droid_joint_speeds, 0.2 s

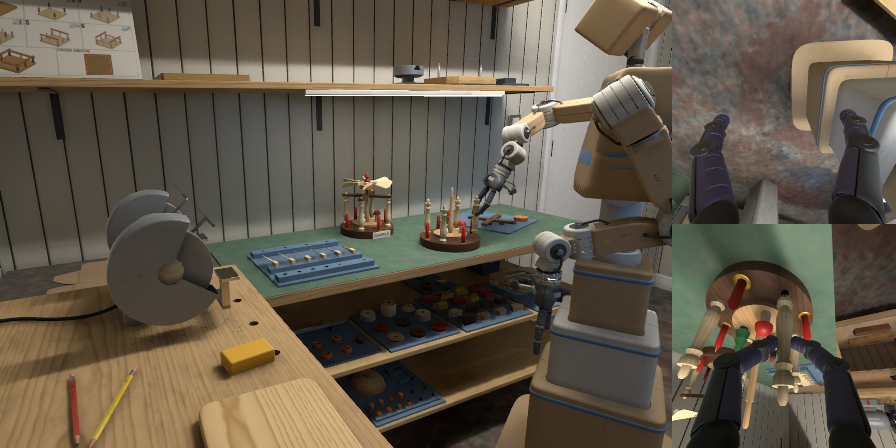R joints 87 35 -108 111 -46 -28 31, 435 -145 911, 40 29 -87, -58 81 0, 12, tips 0 -14 146, 0 14 147. L joints -34 -7 0 115 31 -78 55, 130 290 704, 0 0 -100, 0 -100 0, 126, tips 0 75 146, 0 -74 147. Torso joints 557. Base. Camera -5 1439 1263, 53 -81 -24, -84 -55 -1

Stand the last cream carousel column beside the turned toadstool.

[-0.07, -0.04, -0.02, -0.06, 0.04, -0.07, -0.05, 1.00, 0.000, 0.041, -0.025, 0.000, -0.055, -0.045, 0.00, 0.00, 0.00, 0.00, 0.00, 0.00, 0.00, 0.00, 0.000, 0.000, 0.000, 0.000, 0.000, 0.000, 0.000, 0.000, 0.000, 0.00]
